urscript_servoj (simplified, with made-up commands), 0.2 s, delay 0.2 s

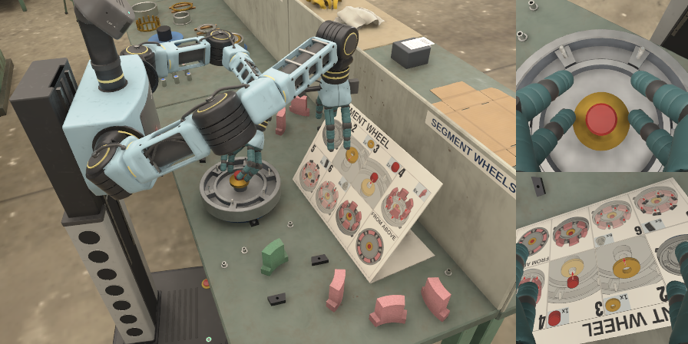R joints 120 18 -107 60 -62 98 130, 556 -122 302, 0 0 -100, 0 100 0, 112, tips 19 -66 131, 19 66 131, -19 66 131, -19 -66 131. L joints 82 36 -94 108 123 -67 15, 314 -13 112, -50 -48 -72, -69 72 0, 44, tips 19 30 132, 19 -30 131, -19 -31 131, -19 31 131. Torso joints 675. Base. Camera 332 -962 919, 4 76 -65, 99 -11 -7
right: servoj([2.0920, 0.3126, -1.8745, 1.0526, -1.0803, 1.7075, 2.2694])
right: rq_move(0)
right: set_thumb([0.019, -0.066, 0.131])
right: set_index([0.019, 0.066, 0.131])
right: set_middle([-0.019, 0.066, 0.131])
right: set_ring([-0.019, -0.066, 0.131])
left: servoj([1.4302, 0.6259, -1.6381, 1.8864, 2.1532, -1.1706, 0.2696])
left: rq_move(154)
left: set_thumb([0.019, 0.030, 0.132])
left: set_index([0.019, -0.030, 0.131])
left: set_middle([-0.019, -0.031, 0.131])
left: set_ring([-0.019, 0.031, 0.131])
set_torso([0.675])
set_base([0.000, 0.000, 0.0000])

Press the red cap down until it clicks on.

left: servoj([1.6194, 0.5396, -1.6856, 2.0015, 1.9743, -1.1934, 0.5533])
left: rq_move(158)
left: set_thumb([0.019, 0.029, 0.132])
left: set_index([0.019, -0.029, 0.131])
left: set_middle([-0.019, -0.029, 0.131])
left: set_ring([-0.019, 0.029, 0.131])
set_base([0.000, 0.000, -0.0002])
